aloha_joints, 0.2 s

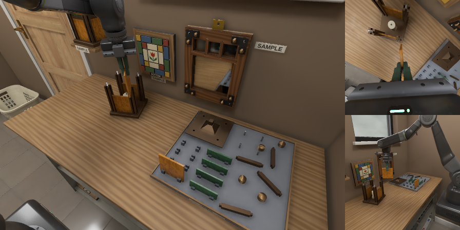R joints -19 38 67 0 72 -20, 620 121 282, 3 0 -100, 62 -78 2, 5. Torso joints 521. Base. Camera 186 -351 596, 64 40 -66, 51 -86 -3
[-0.329, 0.665, 1.178, -0.007, 1.264, -0.344, 0.05, 0.521, 0.000, 0.000, 0.000]

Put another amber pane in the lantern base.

[-0.409, 0.729, 1.031, -0.007, 1.340, -0.121, 0.00, 0.521, 0.000, 0.000, 0.000]
